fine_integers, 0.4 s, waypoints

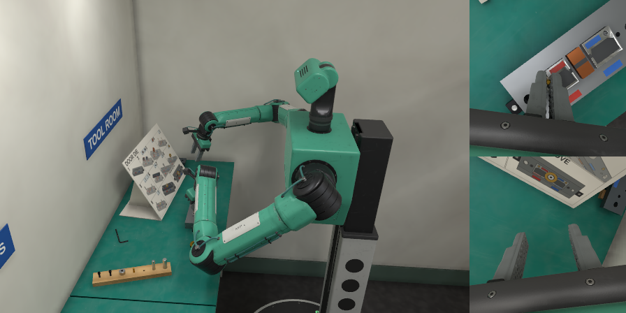R 549 -485 154, 33 -16 -93, 50 -80 32, 48. L 501 -167 77, 28 -27 -92, -70 -71 0, 5. Base. Camera 247 1253 1071, 6 -88 -46, -100 -8 3
54905,-48457,15352,27340,8297,3948,4829,50067,-16696,7719,27198,-11101,5502,468,0,0,0

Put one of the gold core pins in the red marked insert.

54887,-48489,15354,27343,8295,3943,4829,50188,-16704,7049,27209,-11089,5499,0,-3,-5,-4
